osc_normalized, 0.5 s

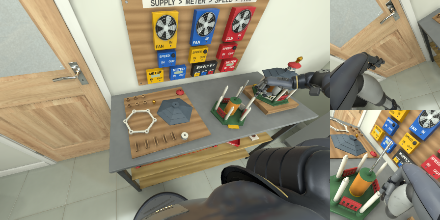R 361 -675 157, 23 23 -95, 82 47 31, 0, tips 21 44 80, 17 47 124, 6 44 75, -10 40 66, -22 39 59. L 420 340 313, 0 0 -100, -100 0 0, 96, tips 15 12 123, 21 -106 124, 4 -106 125, -13 -107 122, -28 -104 102. Base. Camera 120 -31 597, 60 -27 -76, -41 -91 0

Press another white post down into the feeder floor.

[0.007, 0.004, -0.131, 0.000, 0.000, 0.000, 1.00, 0.000, 0.000, 0.000, 0.000, 0.000, 0.000, 0.000, 0.000, 0.000, 0.000, 0.000, 0.000, 0.000, 0.000, 0.000, 0.000, 0.000, 0.000, 0.000, 0.000, 0.000, -1.00, 0.000, 0.000, 0.000, 0.000, 0.000, 0.000, 0.000, 0.000, 0.000, 0.000, 0.000, 0.000, 0.000, 0.000, 0.000, 0.000, 0.000, 0.000]
